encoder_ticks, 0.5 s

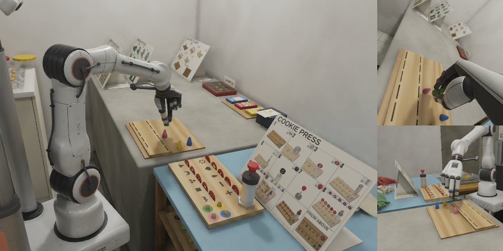R joints -18 -3 113 7 39 -49, 569 215 933, 10 -9 -99, 73 69 1, 8, tips 21 53 176, 34 82 178, 8 83 178, -14 60 80, -31 59 73. Torso joints 356. Base. Camera -196 -792 1520, 60 67 -44, 76 -65 6
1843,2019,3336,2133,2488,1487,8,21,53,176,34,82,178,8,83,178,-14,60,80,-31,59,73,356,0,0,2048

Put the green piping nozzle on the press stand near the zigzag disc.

1920,1882,3456,1845,2478,1924,0,24,75,167,31,71,174,8,72,172,-15,61,80,-30,59,72,356,0,0,2048
